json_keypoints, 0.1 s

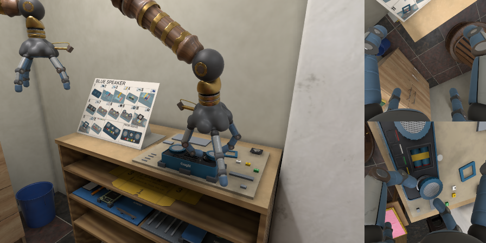R 561 -415 81, 23 -4 -97, 38 -92 12, 56, tips 0 -36 166, 146 0 158, 0 39 167, -146 0 158. L 610 297 262, 0 0 -100, 0 -100 0, 195, tips 0 110 179, 110 0 179, 0 -110 179, -110 0 179. Camera -52 -509 373, 91 29 -29, 30 -95 1
{"right": {"points": [533.4, -410.3, 197.1, 547.1, -379.9, 75.8, 575.6, -449.4, 85.2], "thumb": [0.0, -36.1, 166.3], "index": [145.6, -0.2, 158.0], "middle": [0.1, 39.1, 166.8], "ring": [-145.5, 0.0, 157.7]}, "left": {"points": [609.9, 296.5, 381.5, 609.7, 188.8, 261.6, 609.6, 404.2, 261.5], "thumb": [0.0, 109.8, 178.8], "index": [109.9, 0.0, 178.8], "middle": [0.0, -109.8, 178.8], "ring": [-109.8, 0.0, 178.8]}}

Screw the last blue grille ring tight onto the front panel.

{"right": {"points": [552.9, -419.2, 208.1, 545.3, -387.1, 86.3, 590.2, -450.5, 91.7], "thumb": [0.0, -38.5, 169.9], "index": [146.0, -0.2, 157.8], "middle": [0.1, 39.3, 169.1], "ring": [-145.8, 0.0, 157.4]}, "left": {"points": [609.8, 296.6, 381.6, 609.5, 188.9, 261.6, 609.4, 404.3, 261.7]}}
